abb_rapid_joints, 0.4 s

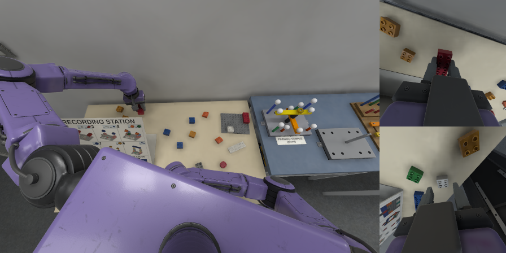R joints 31 6 83 112 -105 -109 173, 107 109 59, -20 13 -97, -54 -84 0, 50. L joints 110 69 30 98 -73 -56 68, 432 435 66, 0 0 -100, 47 -88 0, 30. Torso joints 824. Base. Head 20 64. Camera 108 22 758, 41 15 -90, 34 -94 0
T_ROB_R: MoveAbsJ [31.0,5.8,82.8,111.8,-104.9,-109.1,172.6], vmax, fine, tool0;
T_ROB_R: g_MoveTo 50.3;
T_ROB_L: MoveAbsJ [110.1,68.7,30.1,97.9,-72.8,-56.5,67.7], vmax, fine, tool0;
T_ROB_L: g_MoveTo 30.3;
Set_torso [823.5];
Set_base [0.0,0.0,0.0];
Set_head [20.1,64.3];

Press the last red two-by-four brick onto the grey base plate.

T_ROB_R: MoveAbsJ [30.8,5.9,82.7,111.6,-105.3,-108.7,172.2], vmax, fine, tool0;
T_ROB_L: MoveAbsJ [103.9,50.7,35.6,98.7,-72.3,-53.2,81.5], vmax, fine, tool0;
T_ROB_L: g_MoveTo 0.4;
Set_torso [825.7];
Set_base [-0.1,0.0,0.0];
Set_head [20.0,64.3];
